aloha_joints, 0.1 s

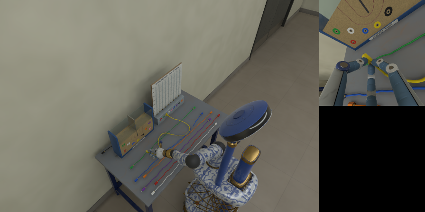R joints -88 58 -53 132 5 -41 -147, 521 277 82, 84 25 -48, -36 -40 -84, 9, tips 0 -20 147, 8 3 149, -9 3 149. Torso joints 568. Base. Camera -269 986 1768, 47 -50 -72, -75 -66 -3
[-1.534, 1.012, -0.925, 2.296, 0.090, -0.708, -2.557, 0.07, 0.000, -0.020, 0.147, 0.008, 0.003, 0.149, -0.009, 0.003, 0.149, 0.568, 0.000, 0.000, 0.000]

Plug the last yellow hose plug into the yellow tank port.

[-1.436, 0.909, -0.905, 2.200, 0.005, -0.458, -2.517, 0.00, 0.000, -0.019, 0.147, -0.004, 0.001, 0.143, 0.003, 0.001, 0.143, 0.568, 0.000, 0.000, 0.000]
